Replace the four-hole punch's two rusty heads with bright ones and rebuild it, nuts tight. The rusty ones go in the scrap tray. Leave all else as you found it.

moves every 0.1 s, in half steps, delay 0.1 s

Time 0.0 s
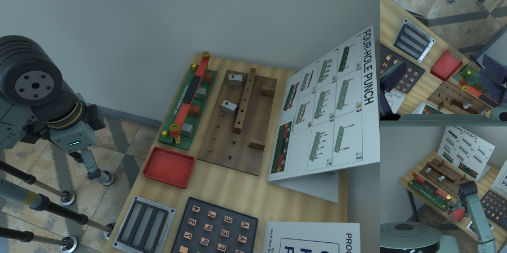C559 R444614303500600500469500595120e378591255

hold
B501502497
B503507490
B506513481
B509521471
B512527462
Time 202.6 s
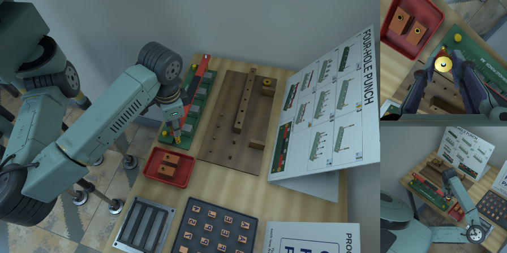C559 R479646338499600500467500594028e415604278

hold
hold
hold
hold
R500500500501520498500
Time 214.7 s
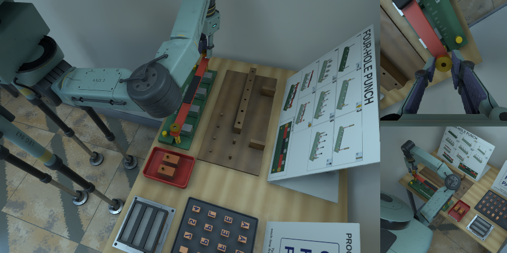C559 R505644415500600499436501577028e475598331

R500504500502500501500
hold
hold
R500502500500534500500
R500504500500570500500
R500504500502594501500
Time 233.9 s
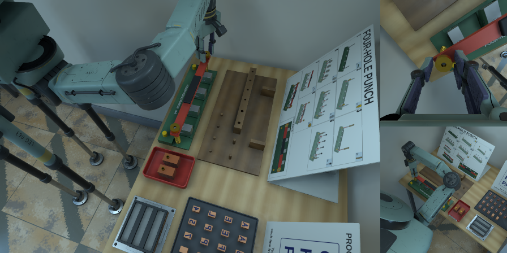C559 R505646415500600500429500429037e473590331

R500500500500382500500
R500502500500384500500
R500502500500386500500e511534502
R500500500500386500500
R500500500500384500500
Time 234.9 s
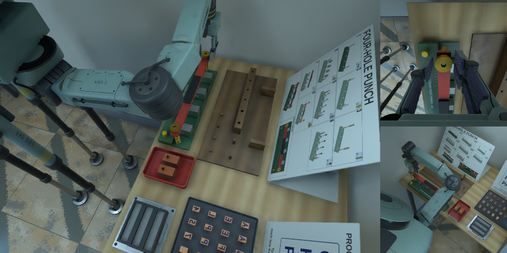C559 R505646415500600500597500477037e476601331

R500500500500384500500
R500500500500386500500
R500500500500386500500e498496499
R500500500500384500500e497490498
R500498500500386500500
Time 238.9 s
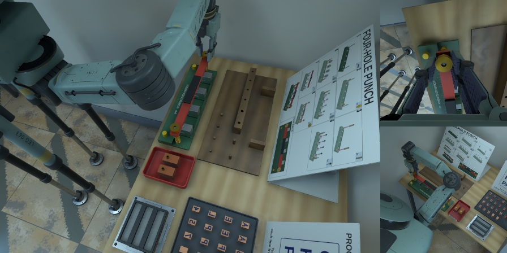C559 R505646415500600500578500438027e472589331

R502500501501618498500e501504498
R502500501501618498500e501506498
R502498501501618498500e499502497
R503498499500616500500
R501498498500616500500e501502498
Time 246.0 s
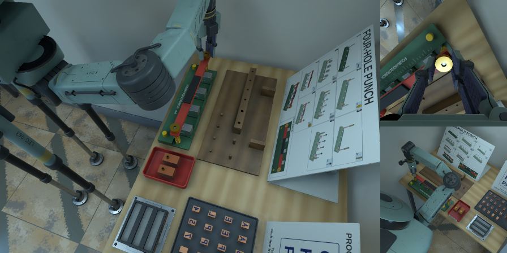C559 R505646415500600499589500546027e472590331

R502498501501614498500e501506498
R502498501501614498500
R502498501501614498500e500502500
R502498501501618498500e501502498
R502498501501616498500e498494499
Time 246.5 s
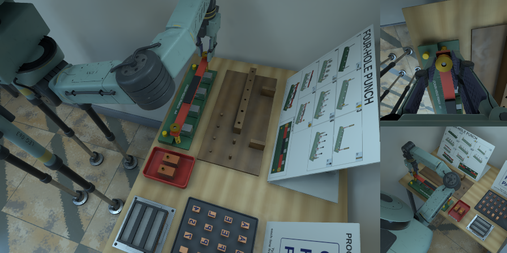C559 R505646415499600500584500445027e472589331

R502498501501616498500e500500500
R502498501499614497500
R503498499498616499500e503508499
R501498498498618499500
R501498498500616500500e500498500
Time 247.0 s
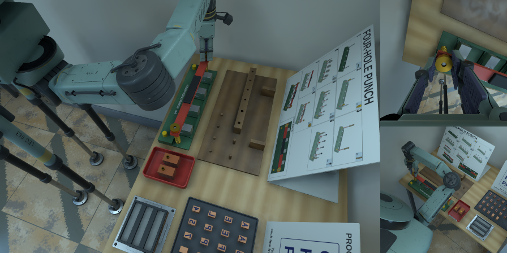C559 R505646415500600500493500400027e472590331

R500498500500616500500e501504498
R500498500498616499500
R500496500500612500500e494486501
R500496500501602498500e501504498
R500496500500576500500
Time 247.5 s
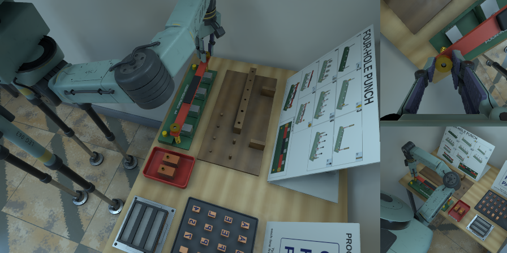C559 R505646415500600500412500453028e472588331

R500498500500536500500
hold
hold
R500498500501502498514
hold
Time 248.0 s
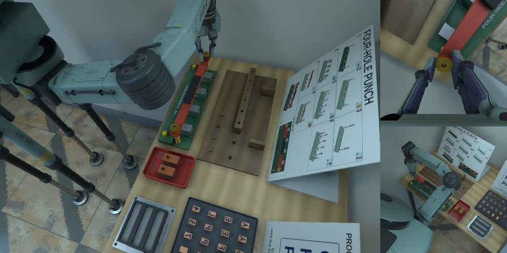C559 R505646415500600500403500475027e472589331

R500498500500502500500
R500500500
hold
hold
R500496500
R500470500
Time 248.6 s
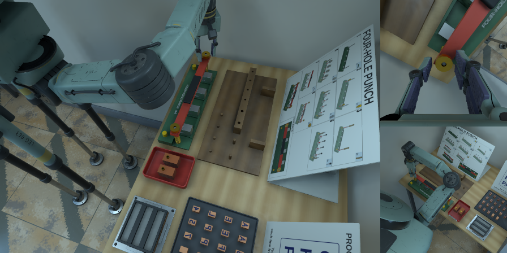C559 R505646415500600500403500476041e472589331

R497444498500496500538
R492432490500476500500
R490434482500454500500e490492489
R486444474500434500500e493504481
R483452468500420500500e492508476
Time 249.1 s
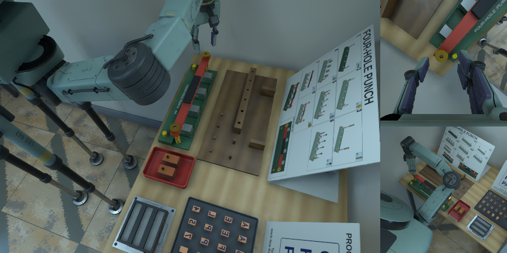C559 R504631412500600500411500454060e470585329

R481456467499418502500e493510477
R481458467499418502500
R483466475500432500500
R488474481500450500500
R495486490499474502500
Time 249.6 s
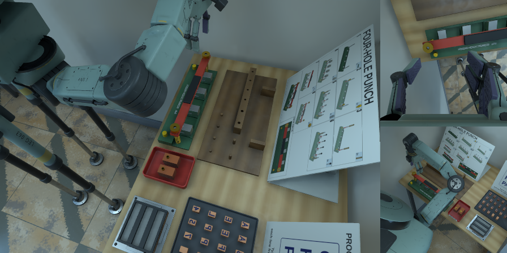C559 R499621405500600500457501410079e468587324

hold
hold
R499500502498500499500
hold
R500500500
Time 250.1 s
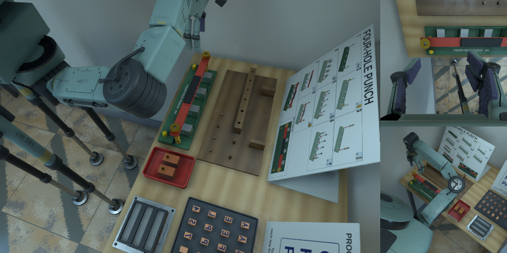C559 R499619403500600500468500405079e468587324

hold
hold
hold
hold
hold
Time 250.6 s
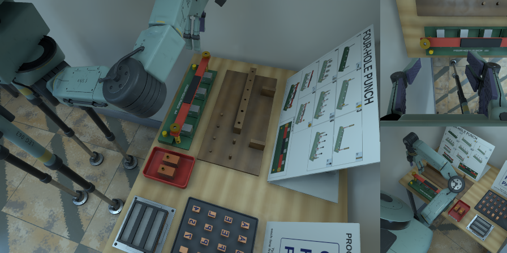C559 R499619403500600499468499405079e468587324

hold
hold
hold
hold
hold
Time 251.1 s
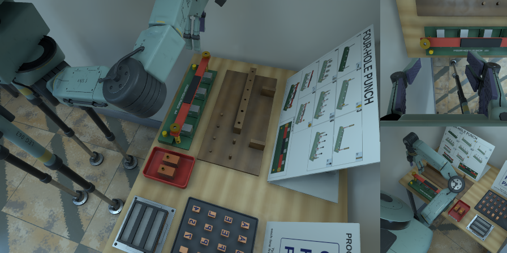C559 R499619403500600499468500405079e468587324

done
